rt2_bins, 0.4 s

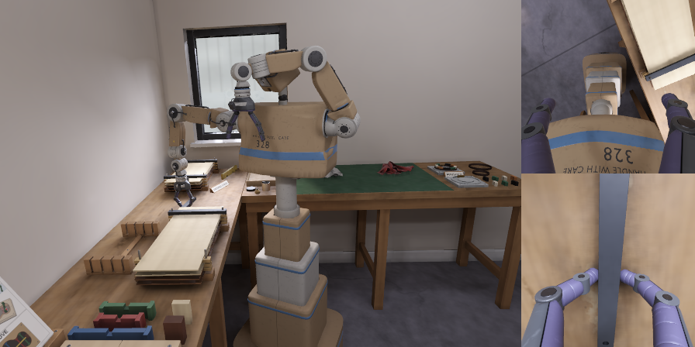R 54 -587 16, -1 0 -100, -27 96 0, 23, tips 0 -19 146, 0 21 147. L 279 -51 465, 0 0 -100, 0 -100 0, 126, tips 0 75 146, 0 -74 147. Base. Camera 1358 563 688, -85 -44 -29, -44 89 -5

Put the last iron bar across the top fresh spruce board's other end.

0 128 128 143 128 128 128 246 128 147 117 128 102 111 128 127 128 128 128 128 0 128 128 128 128 128 128 128 128 128
